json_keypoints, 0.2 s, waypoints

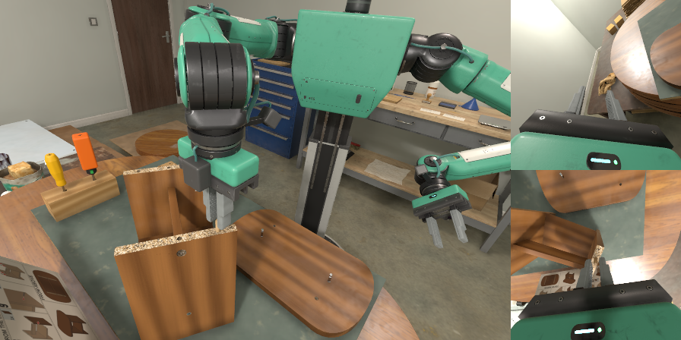R 782 -79 492, -1 0 -100, 31 95 0, 14. L 482 343 352, 94 17 -29, -13 -61 -78, 40. Base. Camera 1054 76 772, -80 -29 -53, -38 92 6
{"right": {"points": [783.8, -79.4, 612.4, 776.7, -95.3, 492.4, 787.4, -62.7, 492.3]}, "left": {"points": [369.1, 322.4, 386.9, 478.0, 324.6, 328.4, 485.9, 361.2, 375.2]}, "base": [0.0, 0.0, 0.000]}

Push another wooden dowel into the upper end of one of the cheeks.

{"right": {"points": [784.3, -80.0, 625.2, 777.3, -95.7, 505.2, 787.9, -63.1, 505.2]}, "left": {"points": [369.2, 322.6, 386.7, 478.1, 324.8, 328.1, 486.1, 361.4, 375.0]}}
